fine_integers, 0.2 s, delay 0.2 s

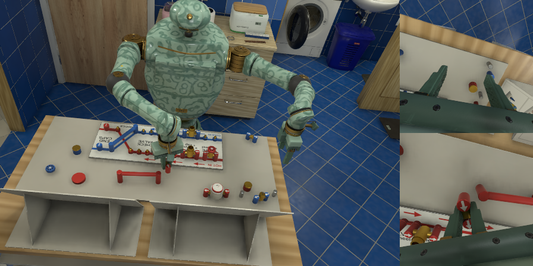R 601 -30 93, 0 1 -100, 44 -90 -1, 15. L 554 416 172, 0 1 -100, 100 7 0, 69. Base. Camera 1419 24 1045, -73 5 -68, -3 99 11
60074,-3017,9269,-30531,-7059,-88,1465,55367,41587,17203,-21402,-22926,-49,6902,0,0,0

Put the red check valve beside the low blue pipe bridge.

53775,-9112,9829,-26850,-16065,38,0,55370,41548,17208,-21396,-22923,-66,6902,-4,14,-2
